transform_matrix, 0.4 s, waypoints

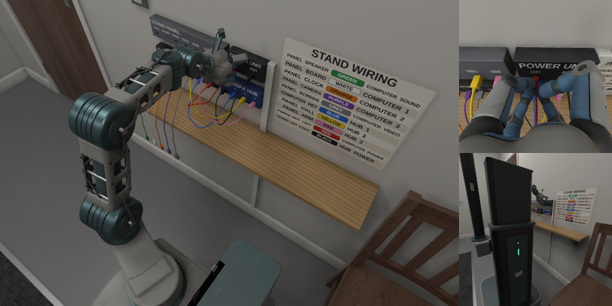R 260 -625 1049, 2 -80 -60, -71 41 -57, 9, tips 0 -13 157, 21 0 125, 0 14 159, -14 0 160. Base. Camera -220 66 1693, 35 -50 -80, -82 -58 0
matrix: -0.701 -0.713 0.018 0.260 -0.440 0.412 -0.798 -0.625 0.562 -0.567 -0.602 1.049; gripper: 0.009; thumb: 0.000 -0.013 0.157; index: 0.021 0.000 0.125; middle: 0.000 0.014 0.159; ring: -0.014 0.000 0.160
base: 0.000 0.000 0.000

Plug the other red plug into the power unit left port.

matrix: -0.702 -0.712 0.015 0.261 -0.429 0.406 -0.807 -0.622 0.568 -0.574 -0.590 1.047; gripper: 0.000; middle: 0.000 0.003 0.154; ring: -0.003 0.000 0.154
base: 0.000 0.000 -0.003
